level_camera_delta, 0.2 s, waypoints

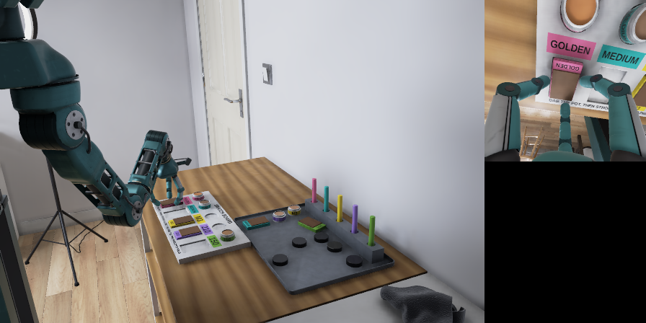R -292 578 1325, 0 100 0, 4 0 -100, 57, tips 0 -37 153, 31 18 152, -32 18 152. Base. Camera 618, -2 32 95, 100 6 0

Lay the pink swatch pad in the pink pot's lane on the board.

R531482494502506500509t500496500i504503500m496502500 B500500500
